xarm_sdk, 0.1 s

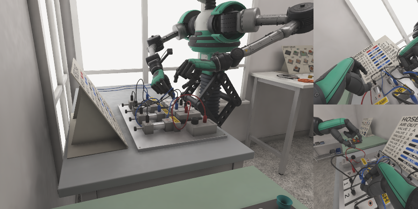R 351 295 107, -50 41 -77, 63 78 1, 1, tips 16 35 125, 16 58 127, 7 45 63, -10 42 56, -22 41 51. L 372 436 191, 57 -16 -81, -81 7 -59, 15, tips 15 -26 124, 15 -68 125, 6 -44 74, -10 -40 66, -21 -39 59. Base. Camera 698 1172 365, -28 -91 -31, -95 30 0
right.set_servo_cartesian([351.0, 295.0, 106.6, 179.5, -40.1, 141.2])
right.set_gripper_position(12)
right.move_thumb(16.2, 35.3, 124.5)
right.move_index(15.5, 58.0, 126.8)
right.move_middle(6.5, 45.2, 62.6)
right.move_ring(-10.3, 42.4, 56.1)
right.move_little(-21.7, 41.5, 51.2)
left.set_servo_cartesian([371.9, 436.1, 190.7, -144.0, -5.1, -98.6])
left.set_gripper_position(129)
left.move_thumb(14.8, -26.1, 124.2)
left.move_index(14.9, -67.8, 124.9)
left.move_middle(6.4, -43.6, 73.8)
left.move_ring(-9.8, -40.0, 65.8)
left.move_little(-21.3, -39.4, 59.3)
base.move(0.0, 0.0, 0.0)

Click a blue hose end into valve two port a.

right.set_servo_cartesian([352.1, 295.0, 98.2, 179.1, -39.9, 141.1])
right.set_gripper_position(0)
right.move_thumb(16.2, 44.3, 121.5)
right.move_index(17.5, 46.0, 122.8)
right.move_middle(6.5, 45.2, 62.5)
right.move_ring(-10.6, 42.8, 55.8)
right.move_little(-21.2, 41.4, 51.2)
left.set_servo_cartesian([371.9, 435.8, 190.7, -144.0, -5.1, -98.6])
left.set_gripper_position(127)
left.move_thumb(14.8, -26.2, 124.2)
left.move_index(14.8, -67.2, 124.8)
left.move_middle(6.3, -43.8, 74.1)
left.move_ring(-9.8, -40.1, 65.9)
left.move_little(-21.1, -39.4, 59.3)
base.move(0.0, -0.1, 0.0)
